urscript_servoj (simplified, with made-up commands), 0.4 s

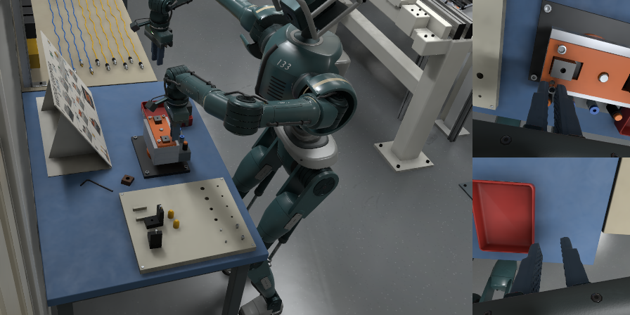R joints 107 74 -99 115 -83 94 -156, 392 -341 164, 1 0 -100, 29 -96 0, 24. L joints 104 17 -106 98 102 -77 78, 424 19 115, -1 1 -100, 1 -100 -1, 9. Torso joints 412. Base. Camera 821 1250 1155, -34 -68 -65, -93 34 13
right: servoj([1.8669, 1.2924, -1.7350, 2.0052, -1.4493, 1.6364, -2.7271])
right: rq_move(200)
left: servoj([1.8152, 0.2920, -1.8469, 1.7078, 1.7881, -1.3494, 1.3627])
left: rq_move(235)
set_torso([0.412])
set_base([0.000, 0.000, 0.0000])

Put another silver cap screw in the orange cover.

left: servoj([1.8060, 0.2909, -1.8529, 1.7090, 1.7775, -1.3409, 1.3655])
left: rq_move(255)
